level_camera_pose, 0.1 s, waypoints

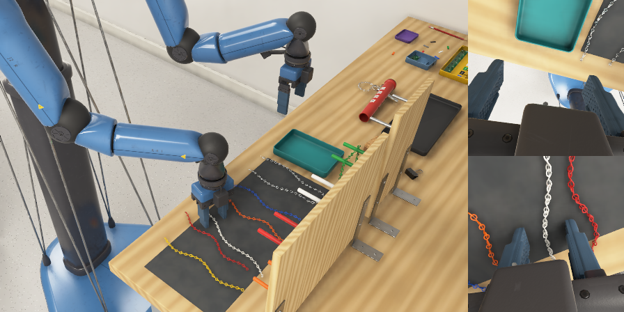R -24 933 816, 2 100 -3, -81 0 -58, 44. L 185 779 1120, 0 100 0, -54 0 -84, 94. Camera 1797, 2 66 75, 100 -3 0
R494733454502600497419500442044 L546695530500600500446500416094

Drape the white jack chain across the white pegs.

R494733454502600497419500442004
